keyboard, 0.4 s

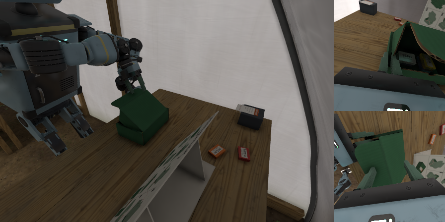R -145 347 708, 36 91 -19, 80 -41 -44, 78. L -106 465 782, 81 37 -46, -50 0 -87, 9. Base. Camera 544, 1 56 83, 100 -1 0

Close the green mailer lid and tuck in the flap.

R> d11 f36 s7 k2 l4 L> x9
